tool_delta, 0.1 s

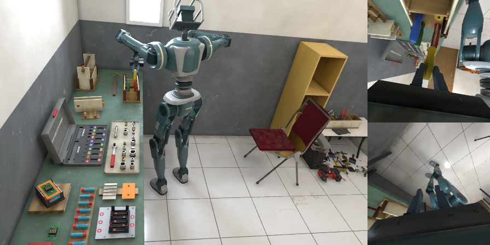R 142 869 2325, -2 96 -26, 95 -6 -31, 31. L -278 907 1995, 1 50 -87, 100 0 1, 22. Base. Camera 1143, 6 56 83, 99 -11 0

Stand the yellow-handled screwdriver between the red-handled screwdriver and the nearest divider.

R500500500 L506500505500500500478
